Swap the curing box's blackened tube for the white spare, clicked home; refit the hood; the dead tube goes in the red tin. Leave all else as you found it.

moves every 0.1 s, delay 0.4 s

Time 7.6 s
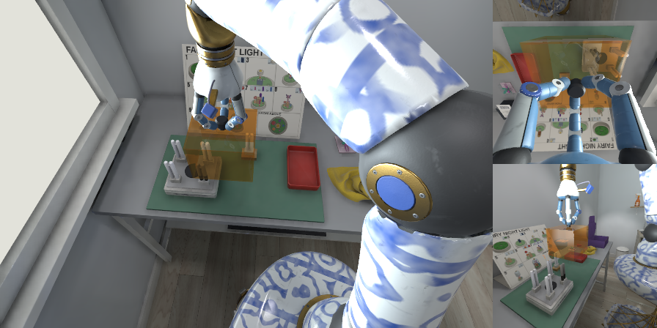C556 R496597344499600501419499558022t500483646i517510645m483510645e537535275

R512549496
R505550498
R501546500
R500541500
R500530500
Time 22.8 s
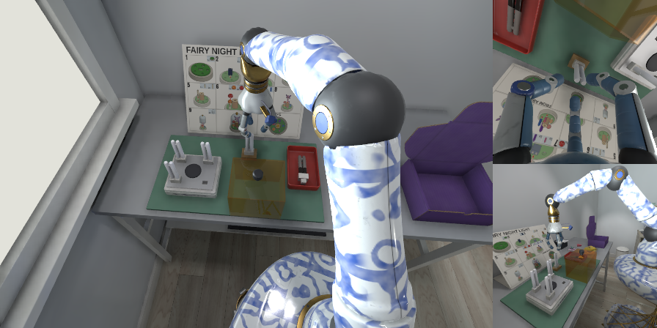C556 R511638377501600500401501513039t500473647i524514647m476514647e536552303

hold
hold
R501507501500499500500i499500500m501500500
R501515502500498500500
R500525502
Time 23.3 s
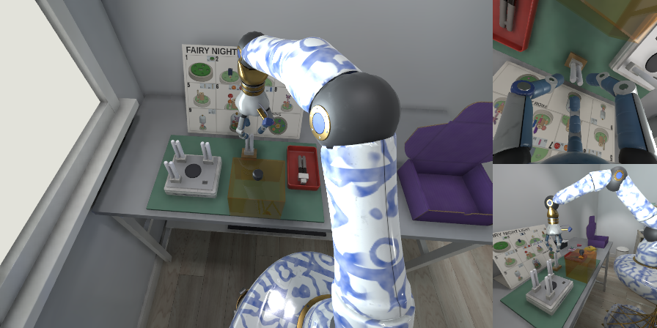C556 R510640378500600500401500511039t500473647i524514647m476514647e536552303

R500532501500499500500
R500537500
R500537500
R500532500
R500525500
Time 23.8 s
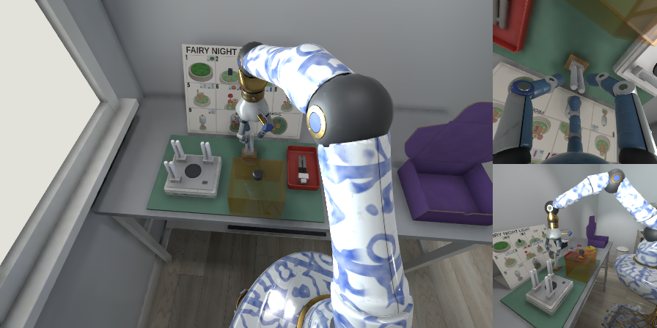C556 R510647378500600500400500509038t500473647i523514647m477514647e536554306

R500518500
R500513499
R500506500
hold
hold
